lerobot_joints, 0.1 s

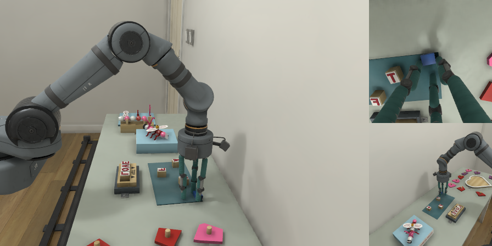R joints 33 -42 42 94 -13 51 136, 591 -24 19, 0 0 -100, 63 -77 0, 35. Torso joints 653. Camera 419 -780 508, 17 93 -32, 99 -16 5
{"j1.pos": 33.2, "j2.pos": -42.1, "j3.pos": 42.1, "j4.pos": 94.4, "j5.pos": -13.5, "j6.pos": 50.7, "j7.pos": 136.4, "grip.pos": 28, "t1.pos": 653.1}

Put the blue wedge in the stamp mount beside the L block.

{"j1.pos": 33.3, "j2.pos": -42.1, "j3.pos": 42.1, "j4.pos": 94.4, "j5.pos": -13.5, "j6.pos": 50.7, "j7.pos": 136.4, "grip.pos": 25, "t1.pos": 653.1}
